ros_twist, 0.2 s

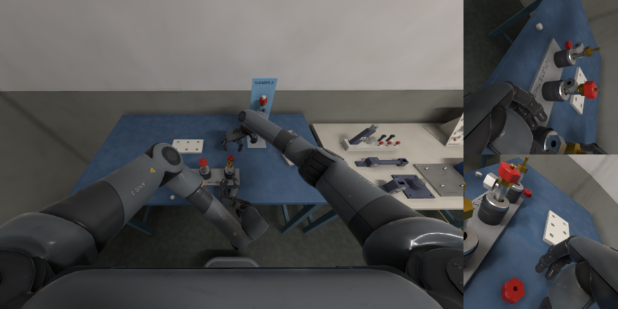R 659 -6 67, -1 1 -100, 18 98 1, 55, tips 16 11 124, 27 82 125, 6 82 125, -13 40 66. L 453 10 92, 100 0 -1, 0 -73 69, 39, tips 17 -19 123, 26 -75 125, 6 -75 124, -13 -40 67. Base. Head 0 52. Camera 125 0 697, 62 0 -79, 0 -100 0

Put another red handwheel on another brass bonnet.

right_twist: {linear: {x: -0.036, y: 0.013, z: -0.049}, angular: {x: -0.04, y: 0.00, z: 0.17}}
right_gripper: {position: 0.055}
right_thumb: {thumb_x: 0.000, thumb_y: 0.000, thumb_z: 0.000}
right_index: {index_x: 0.000, index_y: 0.000, index_z: 0.000}
right_middle: {middle_x: 0.000, middle_y: 0.000, middle_z: 0.000}
right_ring: {ring_x: 0.000, ring_y: 0.000, ring_z: 0.000}
left_twist: {linear: {x: 0.000, y: 0.000, z: 0.000}, angular: {x: 0.00, y: 0.00, z: 0.00}}
left_gripper: {position: 0.039}
left_thumb: {thumb_x: 0.000, thumb_y: 0.000, thumb_z: 0.000}
left_index: {index_x: 0.000, index_y: 0.000, index_z: 0.000}
left_middle: {middle_x: 0.000, middle_y: 0.000, middle_z: 0.000}
left_ring: {ring_x: 0.000, ring_y: 0.000, ring_z: 0.000}
cmd_vel: {linear: {x: 0.000, y: 0.000}, angular: {z: 0.00}}
head: {pan: 0.00, tilt: 0.00}
